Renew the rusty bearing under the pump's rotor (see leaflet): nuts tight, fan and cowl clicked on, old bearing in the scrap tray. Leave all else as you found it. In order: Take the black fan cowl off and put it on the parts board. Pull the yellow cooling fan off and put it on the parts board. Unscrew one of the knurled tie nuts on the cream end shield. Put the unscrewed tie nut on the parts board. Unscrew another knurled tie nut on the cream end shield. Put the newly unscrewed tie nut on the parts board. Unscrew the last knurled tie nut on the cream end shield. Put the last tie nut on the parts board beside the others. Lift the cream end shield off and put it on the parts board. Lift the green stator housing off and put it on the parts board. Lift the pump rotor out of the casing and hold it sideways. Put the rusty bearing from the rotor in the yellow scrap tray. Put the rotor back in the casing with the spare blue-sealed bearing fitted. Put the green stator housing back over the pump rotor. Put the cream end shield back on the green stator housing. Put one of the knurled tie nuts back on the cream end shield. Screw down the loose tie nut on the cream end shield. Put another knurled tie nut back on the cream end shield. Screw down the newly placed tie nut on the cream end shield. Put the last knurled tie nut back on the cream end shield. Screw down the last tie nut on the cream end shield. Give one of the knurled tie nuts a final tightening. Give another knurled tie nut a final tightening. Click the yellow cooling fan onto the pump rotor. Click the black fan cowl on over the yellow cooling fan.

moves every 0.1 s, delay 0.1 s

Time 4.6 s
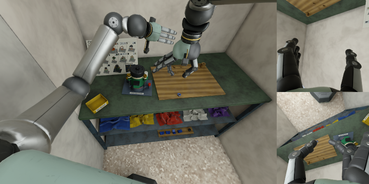C550 R542585350501600500403501524032t500474645i523603629m500524646r477603629e581498286 L525575412550548572419498558126t500576645i523426647m500426647r477426647e438588328 E514550

L499501489512523535500
L494506486509524535500
L490511483505525535500e494455511
L485514481498518528500e489452509
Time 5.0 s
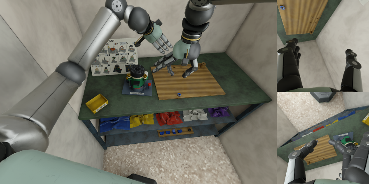C550 R542585349501600500403501524032t500474645i523603629m500524646r477603629e581498286 L524577407545562564457452577126t500576645i523426647m500426647r477426647e437575333 E514550

L480514481491508518500e488453506
L480515480488503511500e487454503
Re497503502 L479513481487501510500e488453500
L477512479486500510500e491453497
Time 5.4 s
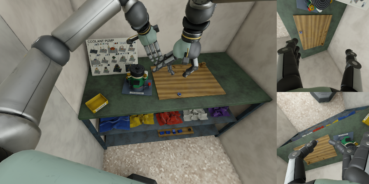C550 R542584349501600500403501524032t500474645i523603629m500524646r477603629e581496286 L516582399535579550481454587126t500576645i523426647m500426647r477426647e430552335 E514550

R500499499 L475511476485500510500e492455495
L472513475485500511500e497461494
L472510475485500511500e500463493
L472511475485500511500e503468493
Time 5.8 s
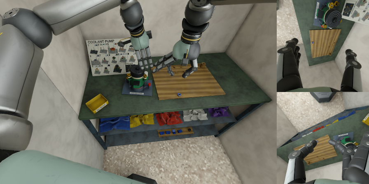C550 R542586350501600500403501524032t500474645i523603629m500524646r477603629e581498286 L504590389522592532486471595126t500576645i523426647m500426647r477426647e426535333 E514550

L472511475485501511500e506471493
L472508475485500510500e509472493
L474505476487500509500e509475493
L479503479489500508500e510480494
